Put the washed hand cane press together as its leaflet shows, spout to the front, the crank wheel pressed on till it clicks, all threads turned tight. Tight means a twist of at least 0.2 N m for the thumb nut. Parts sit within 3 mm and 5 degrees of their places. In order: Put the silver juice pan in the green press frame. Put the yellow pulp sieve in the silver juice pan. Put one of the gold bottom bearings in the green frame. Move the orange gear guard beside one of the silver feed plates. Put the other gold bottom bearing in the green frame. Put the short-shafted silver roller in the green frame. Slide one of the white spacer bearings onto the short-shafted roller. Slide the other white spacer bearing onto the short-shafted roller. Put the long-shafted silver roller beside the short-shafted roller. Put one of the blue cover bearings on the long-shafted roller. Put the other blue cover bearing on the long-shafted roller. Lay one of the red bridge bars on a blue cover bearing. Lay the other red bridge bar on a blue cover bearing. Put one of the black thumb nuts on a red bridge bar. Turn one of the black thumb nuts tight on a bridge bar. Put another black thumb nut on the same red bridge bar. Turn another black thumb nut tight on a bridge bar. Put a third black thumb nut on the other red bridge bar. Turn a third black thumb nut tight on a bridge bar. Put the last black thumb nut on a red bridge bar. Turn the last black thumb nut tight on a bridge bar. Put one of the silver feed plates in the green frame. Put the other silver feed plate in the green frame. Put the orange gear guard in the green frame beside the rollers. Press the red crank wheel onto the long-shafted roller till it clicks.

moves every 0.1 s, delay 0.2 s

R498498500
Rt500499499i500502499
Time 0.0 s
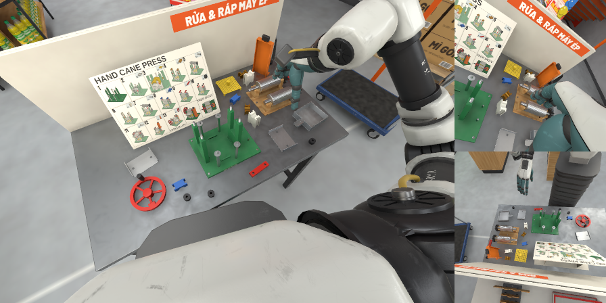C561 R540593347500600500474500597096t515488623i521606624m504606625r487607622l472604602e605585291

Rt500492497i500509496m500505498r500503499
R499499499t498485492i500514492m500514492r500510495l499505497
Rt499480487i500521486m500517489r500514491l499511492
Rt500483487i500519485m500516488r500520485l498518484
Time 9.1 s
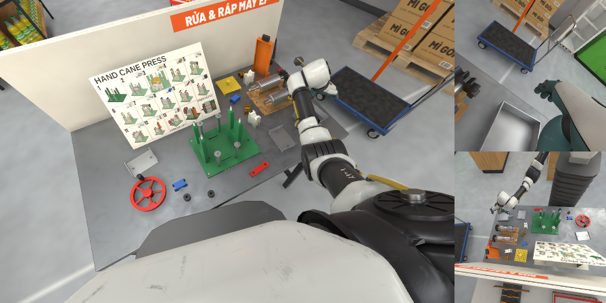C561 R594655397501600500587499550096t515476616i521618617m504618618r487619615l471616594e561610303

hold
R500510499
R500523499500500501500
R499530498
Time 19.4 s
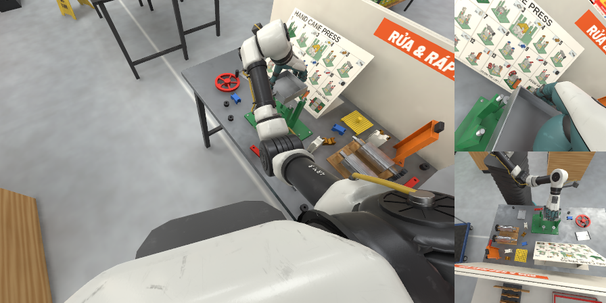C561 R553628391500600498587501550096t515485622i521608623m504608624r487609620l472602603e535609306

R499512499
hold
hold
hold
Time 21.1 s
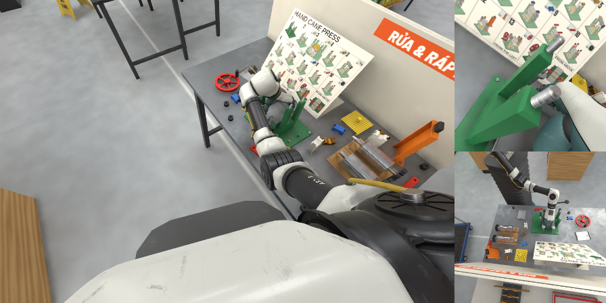C561 R553663391500600498587501549096t515485622i521607623m504608624r487609621l472602603e536615299

R499509498
R499503499
R500499499
R500497499
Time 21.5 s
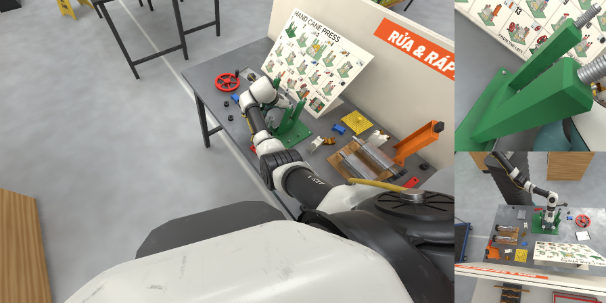C561 R553670391500600498587501549096t515485622i521607623m504608624r487609621l472602603e536615299

hold
R499498498t498534505i500479505m500487502r501492502
Rt499511503i500493502m500496501r500497501
Rt500499500i500501500m500501500r500501499l500501499
Rt500498500i500504498m500504498r500504498l500503498
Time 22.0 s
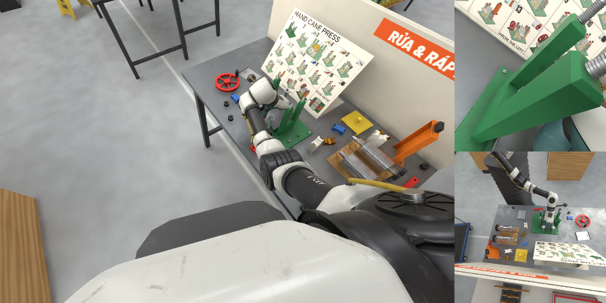C561 R553671391500600498587501549096t515484622i521607623m504607625r488609621l472602603e536615299

Rt500497499i500506496m500506496r500506497l500506497
R500498499t500495496i500508494m500508495r500507496l500507496
Ri500505497m500502498r500502499l500504498
Rt500500498i500499501l500502499
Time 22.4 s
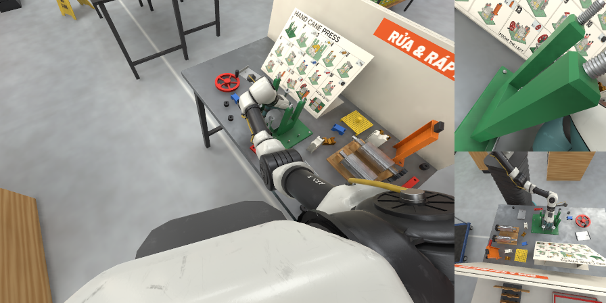C561 R553671391500600498587501549096t515481620i521612620m504612622r487613618l472607600e536615299

R499498499t501503501r500498501
R499493499m500499501
R499488499t500502502l500501499
R499487498t499501501
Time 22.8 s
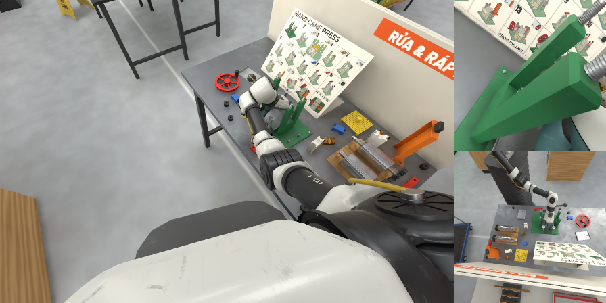C561 R553670391500600498587501549096t516480618i521613620m504613621r487614618l472609599e536615299

R499487498t499505503i500495503m500495503r500494503l500492505
R500489499t500513505i500490505m500488504r500488504l500487507
R500492499t500513504i500489504m500488503r500488503
R499493499t500512503i500488503m500489502r500490501l500491504
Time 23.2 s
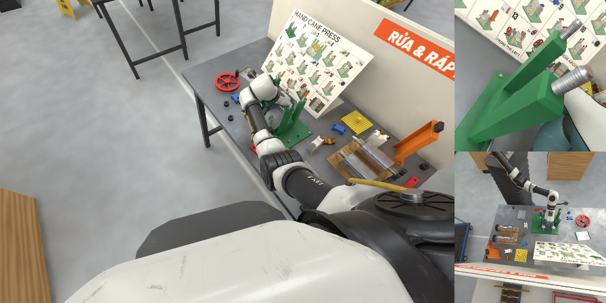C561 R553665391500600498587501549096t515483621i521610622m504611623r487611619l472604602e536615299

R499493499i500490501m500487500r500487500
R499491499t500502500i500489500m500489500r500489500
R499488499i500496500m500496500r500494500
R499480499t500504500i500496500m500497500r500497500
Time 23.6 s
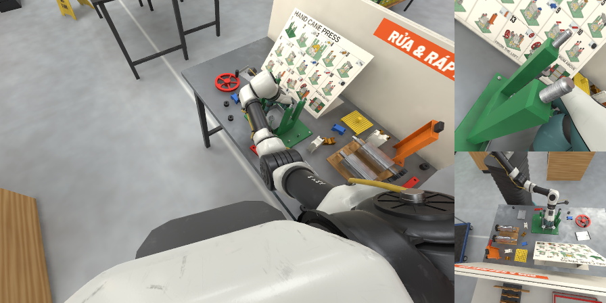C561 R553663391500600498587501549083t515496625i521595626m504594625r487595621l473590609e536615299

R500472499t500505500r500499500
R500465499t500505500
R499462499t500504500
R499460499t500503500i500499500m500499500
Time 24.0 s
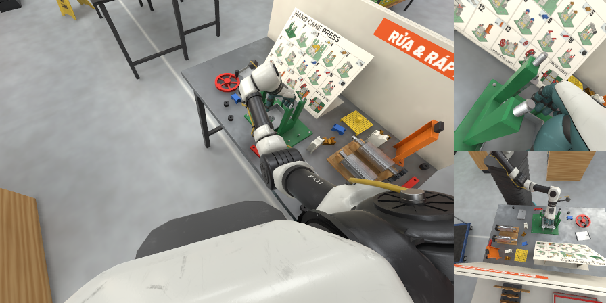C561 R553654391500600498587501549074t515500625i521590626m504590625r488590621l473590609e536615299

R499459499t500511501i500494500m500497500
R499459498t500504500i500499500m500499500
R500460499t500499500i500501500m500501500
R500462499t500496499
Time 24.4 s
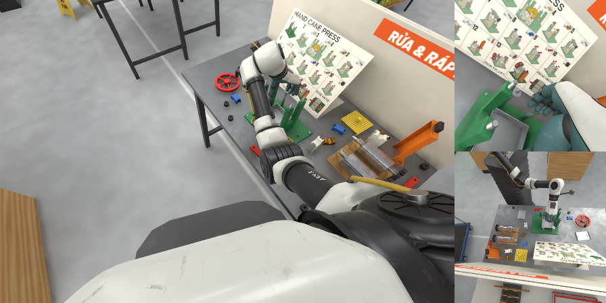C561 R553637391500600498587501549065t515507625i521587626m504588625r488590621l473590609e536613302

R499466499
R499479498
hold
hold
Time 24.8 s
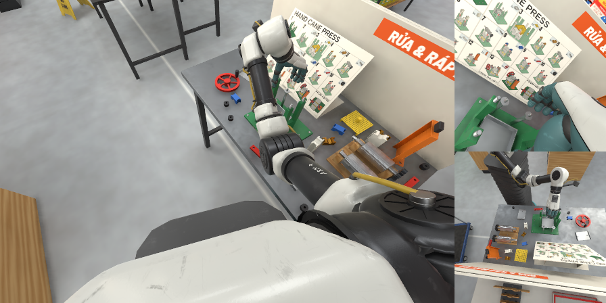C561 R553622391500600498587501549069t515505624i521589626m504589625r488590621l473590609e535608307

hold
R499498499
R499498499
R499503499e501504501
R499511499e501513501
R499520498e501522501
R499525499e502525500
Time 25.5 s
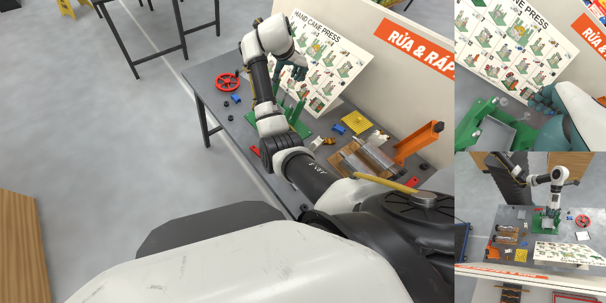C561 R553622391500600498587501549069t515505624i521589626m504589625r488590621l473590609e535608307

R499523499e502523500
R500518499e502521501
R500516498e501521502
R499515498e501521503
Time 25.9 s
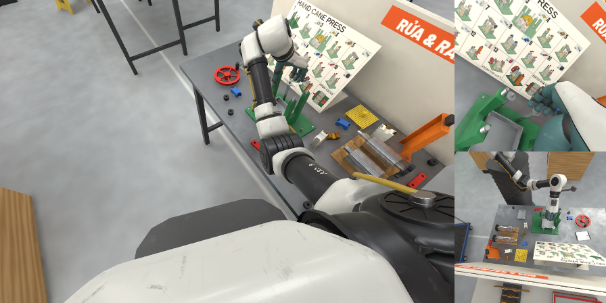C562 R553624390500600498587501549069t515505624i521589626m504589625r488590621l473590609e535609306

R499509499e500519505
hold
hold
hold
